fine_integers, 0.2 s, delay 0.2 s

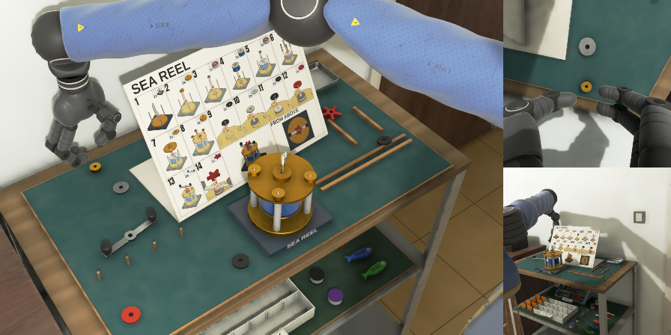R 993 150 70, 0 0 -100, -5 100 0, 32, tips 0 -28 158, 15 26 160, -15 26 160. Base. Camera 54 594 1039, 49 -49 -72, -70 -72 1
99285,14978,7025,837,-31383,-13,3194,0,-2798,15813,1517,2649,16016,-1517,2643,16001,0,0,0

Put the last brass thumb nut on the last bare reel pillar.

99308,15000,4063,842,-31427,-30,3211,0,-2790,15815,1517,2715,16024,-1517,2652,15993,-4,-6,0
